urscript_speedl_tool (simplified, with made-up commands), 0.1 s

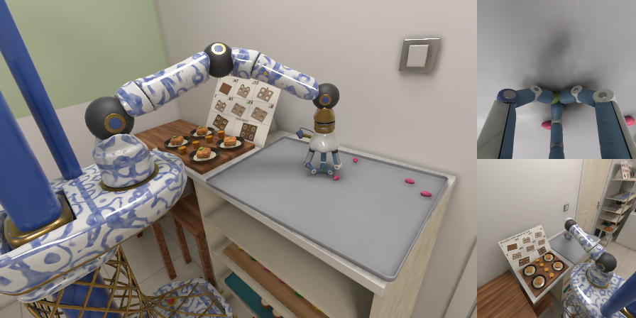R 228 456 730, 1 100 0, 98 -1 20, 8, tips 0 -13 132, 11 7 132, -9 6 132. Base. Camera 460, -5 46 89, 99 11 0

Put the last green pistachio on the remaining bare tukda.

speedl(in_tool([0.000, 0.000, -0.020, 0.00, 0.00, 0.00]), a=5)
rq_move(255)
set_thumb([0.000, 0.000, 0.000])
set_index([0.000, 0.000, 0.000])
set_middle([0.000, 0.000, 0.000])
set_base([0.000, 0.000, 0.00])
